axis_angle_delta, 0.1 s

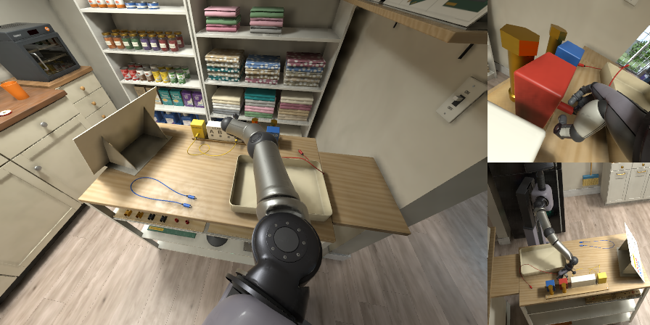R 389 -645 884, 11 -38 -92, -96 -29 0, 14, tips 14 21 91, 14 59 91, 6 37 61, -8 34 57. Base. Head -58 49. Camera 91 -69 1472, 34 -56 -75, -85 -52 0

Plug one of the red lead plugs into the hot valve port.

position: -0.1 0.1 0.2; rotation: -0.75 -0.46 0.47 0.1; gripper: 1.3; thumb: 0.0 0.0 -0.1; index: 0.0 -0.1 0.0; middle: 0.0 0.0 0.2; ring: 0.0 0.0 0.1
base: 0.0 0.0 0.0
